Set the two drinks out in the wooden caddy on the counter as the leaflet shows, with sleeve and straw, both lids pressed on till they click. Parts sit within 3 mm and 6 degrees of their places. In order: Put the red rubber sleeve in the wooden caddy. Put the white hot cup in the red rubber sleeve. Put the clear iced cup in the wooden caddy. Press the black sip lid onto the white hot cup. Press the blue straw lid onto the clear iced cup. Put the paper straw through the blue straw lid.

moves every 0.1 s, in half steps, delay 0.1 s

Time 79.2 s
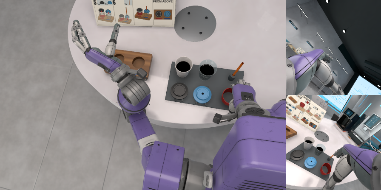C572 R555687297500600500524500597096t515488623i521606624m504606625r487607622e625642269 L451632344493483598590541514096t515512623i521394624m504394625r487393622e463726301

hold
B496498500
B485493500
B470487500
B457482500
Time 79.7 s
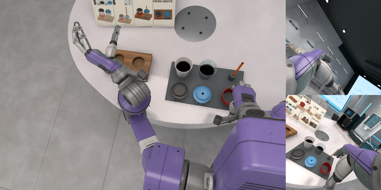C572 R556687292500600499524501597096t515488623i521606624m504606625r487607622e626642263 L452633339493483598590541513096t515512623i521394624m504394625r487393622e465726295

B449479500
B446477500
B450479500
B459482500
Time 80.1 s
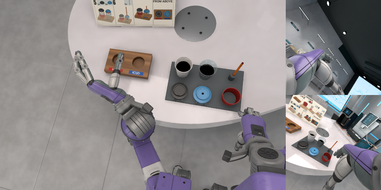C572 R560686267500600500524500597096t515488623i521606624m504606625r487607622e629642240 L456632314493482598590541514096t515512623i521394624m504394625r487393622e468726272

B471487500
B486494500
hold
hold
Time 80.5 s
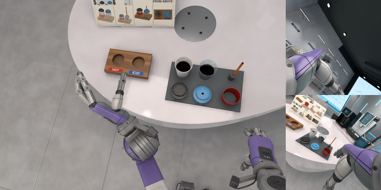C572 R561686259500600500524500597096t515488623i521606624m504606625r487607622e631642231 L458632305493483598590541514096t515512623i521394624m504394625r487393622e469726263

hold
hold
hold
hold
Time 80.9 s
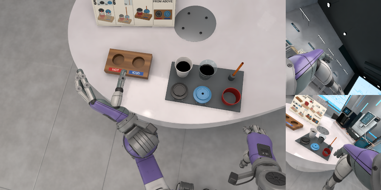C572 R561686260500600500524500597096t515488623i521606624m504606625r487607622e630642232 L457632306493483598590541514096t515512623i521394624m504394625r487393622e469726264

hold
hold
Li501500500r500505501
Lm501500500r500528499
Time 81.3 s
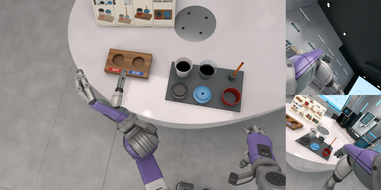C572 R561687260500600500524500597096t515488623i521606624m504606625r487607622e630642232 L457632306493483598590541514096t515512623i521394624m504394625r487393622e469726263

Li502500500m502500500r501560478
Lr502558452
Lr505532448
Lr502508471
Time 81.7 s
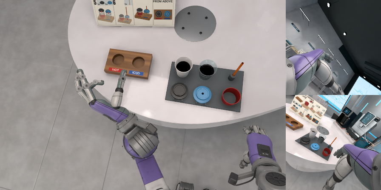C572 R561687260500600500524500597096t515488623i521606624m504606625r487607622e630642232 L457632306493483598590541514096t515512623i523394624m506394625r490460578e469726263

Lr500501491
Lr500500496
R504500499 L502502502t500496501i500507501m500504500
R516500496500502500500 L511510508496504501500t500495501i500508501m500505500
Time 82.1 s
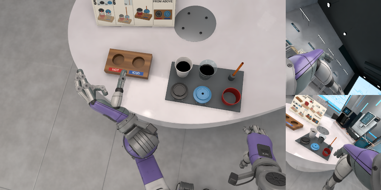C572 R561687260500600500524500597096t515488623i521606624m504606625r487607622e631642231 L457632306493483598590541514096t515511623i523397625m506395625r490460567e469726263

R533500491500506500500 L527520516492508501500m500505500
R556500485500508500500 L547536529488514500500t500495500m500505500
R574500483500510500500 L563550541484520500500t500495501i500502500m500502500
R582500481500512500500 L574558547482522501500t500498500i501500500e523526492
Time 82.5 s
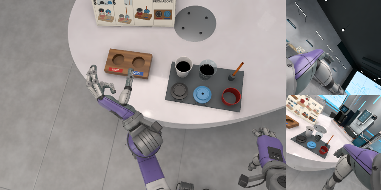C572 R570687257500600500529500596096t515488623i521606624m504606625r487607622e636644228 L464638311500489599591542504088t515505624i523403625m506401625r490460566e472728263

R584500479500512500500 L577560551480524501500t500499500m500502500
R580500480500512498500e560520442 L577562551478524501500
R570500483500512498500 L577562551478526501500
R551500488 L578562549480526501500
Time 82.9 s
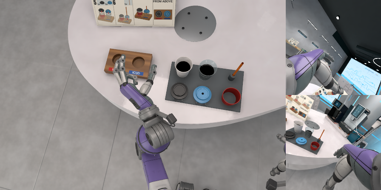C572 R588687253500600501538499593096t515488623i521606624m504606625r487607622e652650215 L483653322520506598589542480086t515503624i524403625m506403625r490460566e479734261

R533500491498504500500 L580566549480526501500
L579566541478524501500
R504500499500502500500 L582568534476526502500e519516493
L583570526476528502500e517516491
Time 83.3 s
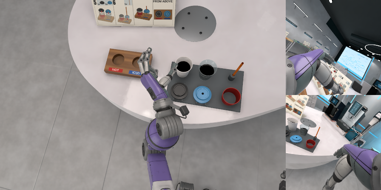C572 R593687251500600500540500592096t515488623i521606624m504606625r487607622e655652212 L501667331537521591582538458086t515503624i524403625m506403625r490460566e484738260

L586572517478528501500e520518487
L584570507478526501500e522520487
L585570497478526501500e522520485
L581572488478526501500e520520483
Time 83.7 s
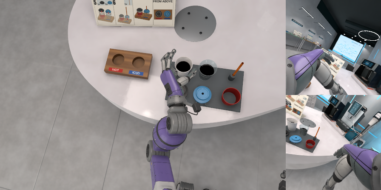C572 R593687252500600500540500592096t515488623i521606624m504606625r487607622e655652212 L520683332553535577572530437086t515503624i524403625m506403625r490460566e489743256

L582572480478526499500e521522481
L581570474478526501500
L580568468478526501500
L577570462478526501500
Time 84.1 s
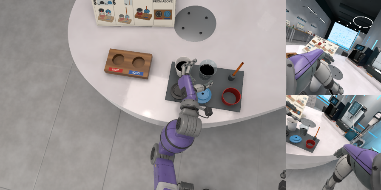C572 R593687252500600500540500592096t515488623i521606624m504606625r487607622e655652212 L537698326566546560559519421086t515503624i524403625m506403625r490460566e494747252

L579572458478526501500e516522471
L579570458480526501500e493512481
L575570460480524501500e488510486
L568570465480522501500e499514480
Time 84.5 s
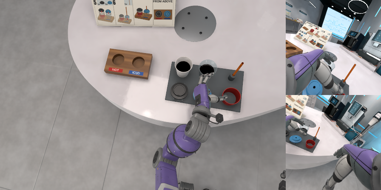C572 R593687252500600500540500592096t515488623i521606624m504606625r487607622e655652212 L554713317574554540543507410086t515503624i524403625m506403625r490460566e494751247

L555564474484518500500e506516475
R500500500 L530550483
L511538492496504501500
L502516500
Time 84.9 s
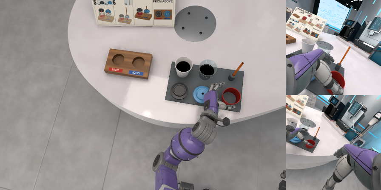C572 R593687252500600500540500592096t515488623i521606624m504606625r487607622e655652212 L562725312577557529536500407086t515503624i524403625m506403625r490460566e495754242

hold
hold
hold
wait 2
L502508502
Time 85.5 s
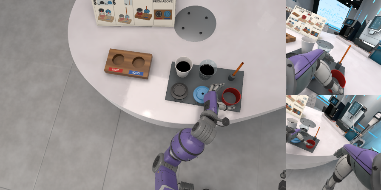C572 R593687252500600500540500592096t515488623i521606624m504606625r487607622e655652212 L562725313577557529535500406086t515503624i524403625m506403625r490460566e495754242

L507518503
L513530506
L515536508502500500500
L520540509
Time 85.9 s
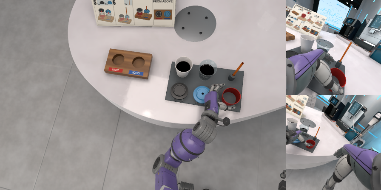C572 R593687252500600500540500592096t515488623i521606624m504606625r487607622e655652212 L564729313577557529535500406086t515503624i524403625m506403625r490460566e495755240

L524540509e493504493
L522532509e486498504
L515522506e487496506
L509512503e494498503
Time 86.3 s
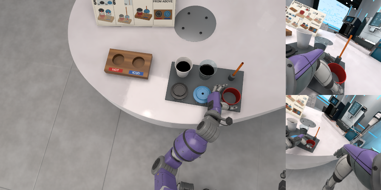C572 R593687252500600500540500592096t515488623i521606624m504606625r487607622e655652212 L568737315577557529535501406086t515503624i524403625m506403625r490460566e493756239

hold
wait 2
L498502500t500495500i500505500m501505500
hold
Lt500495500i500505500m500505500
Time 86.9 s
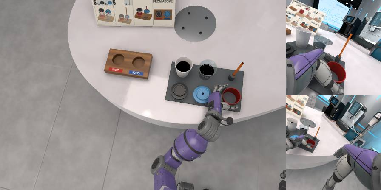C572 R593687252500600500540500592096t515488623i521606624m504606625r487607622e655652212 L568738315577557530535501406080t515501624i524406625m506406625r490460566e493756239

L500498500t500495500i500505500m500505500
Lt500498500i500501500m500501500
Lt500492500i499504500m500504500r500500499
Lt500486500i499507500m500506499r500500497
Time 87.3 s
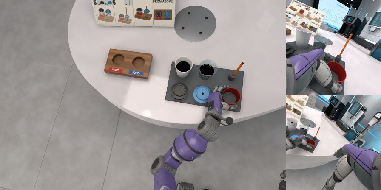C572 R593687252500600500540500592096t515488623i521606624m504606625r487607622e655652212 L568738316577557530535501406070t515496624i524410625m506410625r490460566e493756239

Lt501482499i499510500m500509499
Lt501486500i500508501m500506500r500500497
Lt501488500i500508500m500506500r500500497
Lt501492500i500505500m500504500r500500497
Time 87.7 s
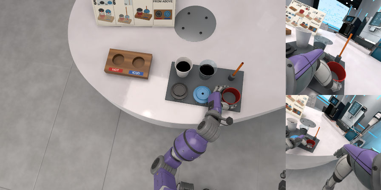C572 R593687252500600500540500592096t515488623i521606624m504606625r487607622e655652212 L568738316577557530535501406065t515492625i524412626m506413625r490460562e493756239

Lt500495500i500504500m500503500r500500497
L500498500t500498500i500502500m500501500r500499498
L500486500t500499500r500498499
L498468500i500501500m499500500r500499501
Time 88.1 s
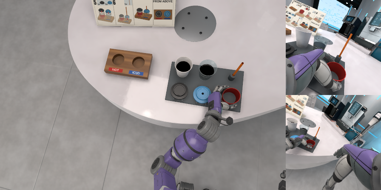C572 R593687252500600500540500592096t515488623i521606624m504606625r487607622e655652212 L568737316577556530535501406065t515493624i524412625m507413625r490459559e493756239

L484446500t500499500r500500503
L466432503500498500500m500499500r500501503
L434444506500494500500t501500500r500501503
L410466508500492500500e446488506
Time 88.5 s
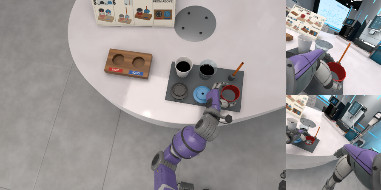C572 R593687252500600500540500592096t515488623i521606624m504606625r487607622e655652212 L561725316576556531537501407066t515493624i524412625m506412625r490459562e492753245

L396484508500490500500r500500502e430492490
L388494509500490500500
L388500511500490500500t500499500
L387500515500490500500r500500501
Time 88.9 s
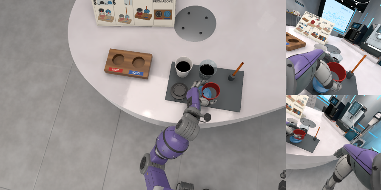C572 R593687252500600500540500592096t515488623i521606624m504606625r487607622e655652212 L538723318574556537544501410067t515494624i524412625m506412625r490459564e477751241

L390498519500490500500
L390498523498490500500
L393500528498490500500
L392500533500490500500e448480480
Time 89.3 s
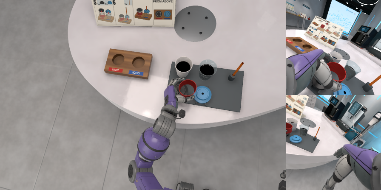C572 R593687252500600500540500592096t515488623i521606624m504606625r487607622e655652212 L515723323572557541550500413067t515494624i524412625m506412625r490460565e465749235

L392500537502488500500i500501500e453480485
L395498540500488502500e462480492
L398498546500488500500e470478501
L399498552500488500500e473474506
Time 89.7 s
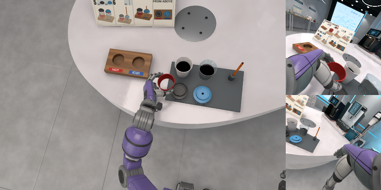C572 R593686252500600500540500592096t515488623i521606624m504606625r487607622e655652212 L493722332568556547556500417067t515494624i524412625m506412625r490460565e456744234

L403502553500490500500e480476513
L403498557500490502500
L406498563500488500500
L407498567500488500500
